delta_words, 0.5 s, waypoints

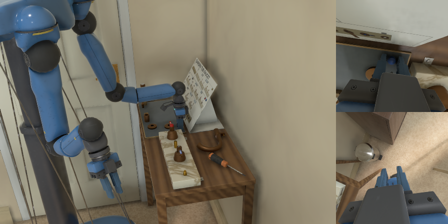R -218 777 930, 26 93 -27, -73 0 -69, 24. L 11 986 1694, 0 100 0, 13 0 -99, 28. Base. Camera 1009, -3 47 88, 100 6 0

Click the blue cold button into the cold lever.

R right 0 L down 2 tipaway 0 close 28 B500500500
